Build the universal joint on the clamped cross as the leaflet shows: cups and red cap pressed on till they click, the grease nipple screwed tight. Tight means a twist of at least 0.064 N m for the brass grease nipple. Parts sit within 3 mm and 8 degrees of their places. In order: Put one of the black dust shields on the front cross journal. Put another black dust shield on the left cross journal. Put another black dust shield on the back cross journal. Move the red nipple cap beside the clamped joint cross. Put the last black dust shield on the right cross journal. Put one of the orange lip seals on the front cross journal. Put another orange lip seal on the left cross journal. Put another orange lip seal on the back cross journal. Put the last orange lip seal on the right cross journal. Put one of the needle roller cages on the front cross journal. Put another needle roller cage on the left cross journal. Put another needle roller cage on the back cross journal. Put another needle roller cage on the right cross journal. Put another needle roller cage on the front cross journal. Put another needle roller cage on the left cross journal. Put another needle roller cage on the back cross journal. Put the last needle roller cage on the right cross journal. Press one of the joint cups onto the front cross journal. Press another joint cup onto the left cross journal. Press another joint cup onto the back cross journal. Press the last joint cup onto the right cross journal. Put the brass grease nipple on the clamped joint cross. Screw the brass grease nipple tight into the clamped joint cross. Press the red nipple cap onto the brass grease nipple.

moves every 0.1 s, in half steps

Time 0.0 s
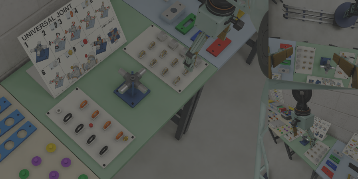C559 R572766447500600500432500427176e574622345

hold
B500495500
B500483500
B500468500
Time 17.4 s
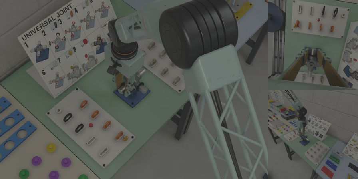C559 R501813439499600500427500568040e536642367

hold
hold
R500500500499500498515
R500500500500500500513
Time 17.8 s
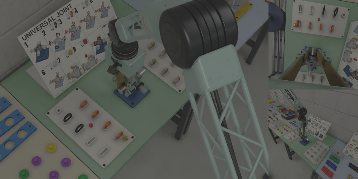C559 R501813440500600500427500568040e536642367

R501500502500500500500
hold
hold
R499500498
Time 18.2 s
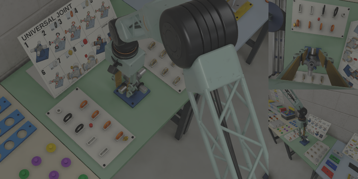C559 R501813440500600500427500568053e536642367

hold
hold
hold
R490490486500490500500
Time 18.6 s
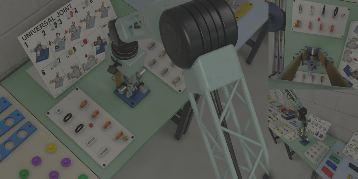C559 R501813440500600500426500568053e536642367

R473480468500476500500
R447478445500456500500
R429486432500436500500
R410498425499422498500
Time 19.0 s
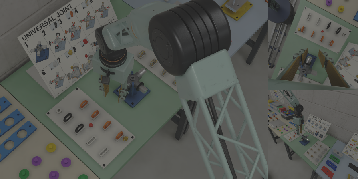C559 R489809428500600500407500536053e530637360

R403504430500416500500
R397514440498414501500
R397518450498414501500
R396522463498416501500
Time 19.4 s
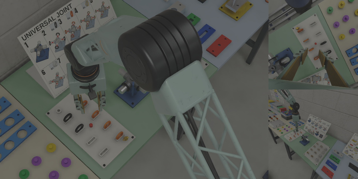C559 R468812416501600501403501475053e516639353

R400526475498420501500
R414528485499430503500
R431526492499444504500
R455524497499460504500
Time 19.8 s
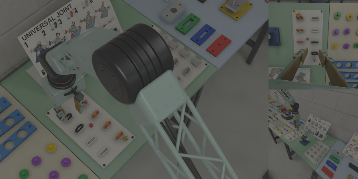C559 R451817413501600500426501433053e504647351

R475522501499474504500
R492514500501486504500
hold
R501498502501500502500
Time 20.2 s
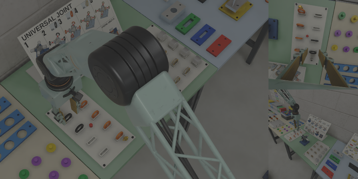C559 R449819413500600500433500426053e502649352

R501500502
hold
R500502500
R500516500
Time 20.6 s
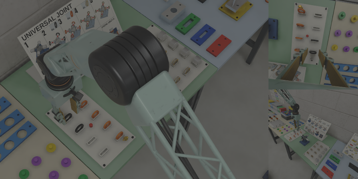C559 R449819413500600500432500426053e503649352

R500534500
R500542500
R500538500
R500524500
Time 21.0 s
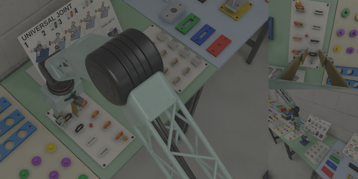C559 R449827413500600500432500426053e501654354

R501512502
hold
hold
hold
R499500498500500500478
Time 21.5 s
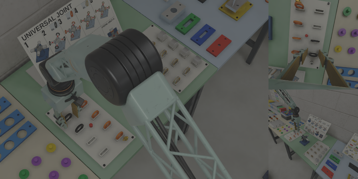C559 R449828413500600500432500426053e500655355

hold
hold
hold
hold
hold
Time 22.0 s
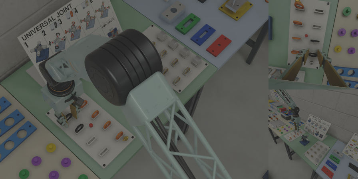C559 R449829413500600500432500426040e500655355

R500492500
R503480501500504500500
R511466507500524500500
R521460514500548500500
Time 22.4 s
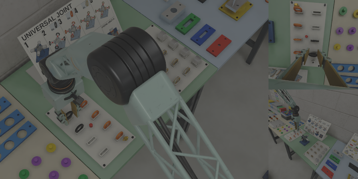C559 R450824414500600501424500435040e502652354

R535462525498568501500
R544468534498580501500
R549474543498584501500
R552480547499586498500
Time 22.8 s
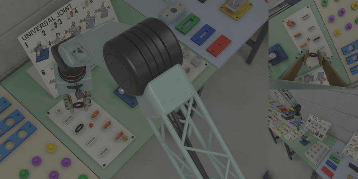C559 R459817421499600500401499487040e509648356

R551486549499586498500
R550488552501586497500
R548488554501586497500
R547490557501586497500
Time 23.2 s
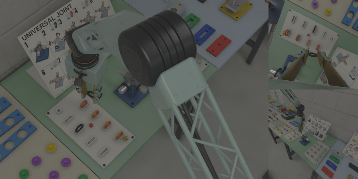C559 R469815431500600500409500542040e516648361

R545492557500586500500
R545494557502586499500
R544494560502586499500
R540494561502586499500
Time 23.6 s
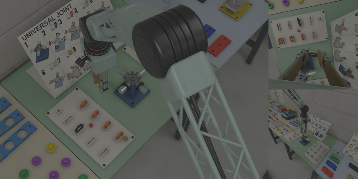C559 R479813445500600499459501591040e523650367

R538494562502588499500
R538496562502586499500
R535498560502586499500
R535500558502584499500
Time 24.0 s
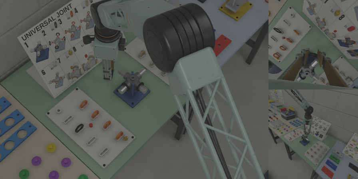C559 R487812457499600499521501598040e529655374

R530500549502580499500
R528500542502574499500
R520502525502556499500
R514502512502538499500
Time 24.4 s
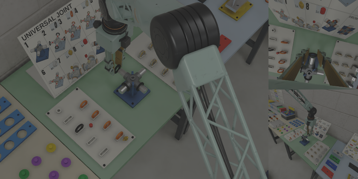C559 R492812464499600499561502579040e532659378

R508502504504520499500
hold
hold
R499500498499500498500
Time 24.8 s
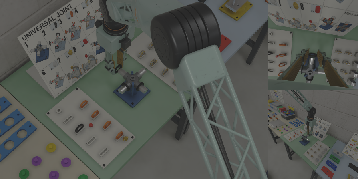C559 R493813465500600501568500573040e533658378

hold
hold
R503500497
R506500494
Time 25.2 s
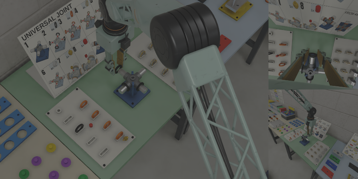C559 R493813464500600500568500573040e532658378

R510498491
R512498490
R513500488
R516502485498500501500
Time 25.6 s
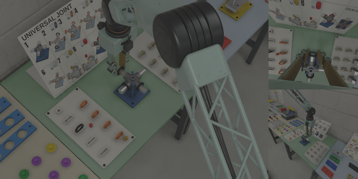C559 R495813462500600501568500573040e534656377

R518500484
R516500485
R517498486
R517498486
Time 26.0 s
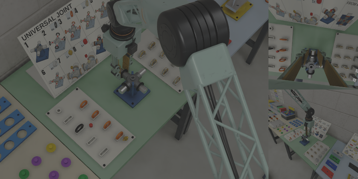C559 R498813459500600500568500573040e536653376

R511500488
R505500494
R501500497
hold
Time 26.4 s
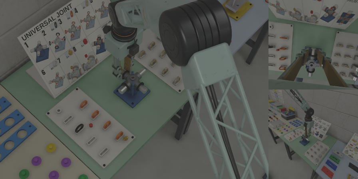C559 R500813458500600500568500573040e537652375

hold
R502500499500500500515
R502500499500500500513
hold
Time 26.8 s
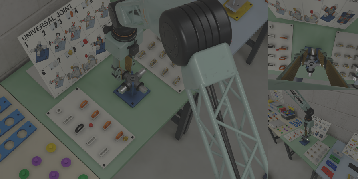C559 R500813458500600500568500573054e537652375

hold
hold
hold
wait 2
R489486505500494500500
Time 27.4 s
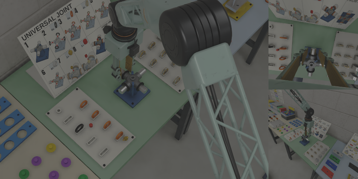C559 R500812458500600500568500574053e537652375

R477470507500486500500
R466456492500470500500
R461456468500456500500
R456466434500438500500
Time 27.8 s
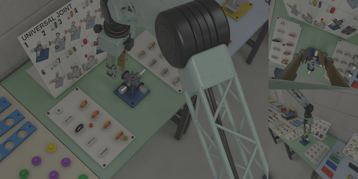C559 R494805456500600500552500586053e534648371

R454482405500426500473
R453504389500420500500
R452522385500420500500
R449540390497422499500
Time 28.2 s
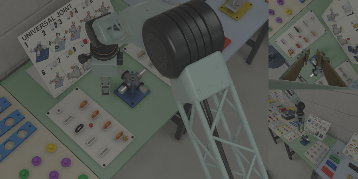C559 R483806431500600502491498600027e527638360

R448552395497424499500
R448558407496428499500
R453560422496436499500
R461558443496446501500
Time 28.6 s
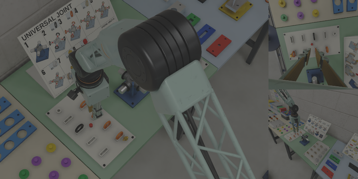C559 R472818413501600501444500583026e516640354

R470552459496456501500
R485538478498468501500
R491528492499478503500
R499514496499488503500
